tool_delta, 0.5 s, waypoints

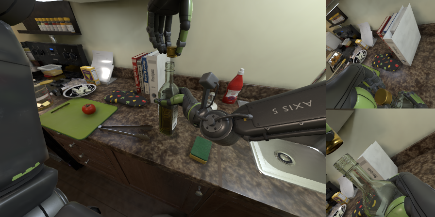R -3 207 340, -87 22 44, 45 -1 89, 39, tips 14 12 124, 21 67 124, 4 65 125, -13 71 122, -28 87 110. L 25 53 329, 1 100 -1, 58 -1 -81, 28, tips 15 -24 124, 21 -67 126, 4 -66 125, -12 -61 122, -28 -63 110. Head 20 38. Camera 423, 0 62 79, 100 0 0

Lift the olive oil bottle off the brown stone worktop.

R501500500500499500485t502525498i500483495m501488495r501494499l499502499 L498500504500500501496t500497500i500502500m500501500r500499500l500500500 E500500
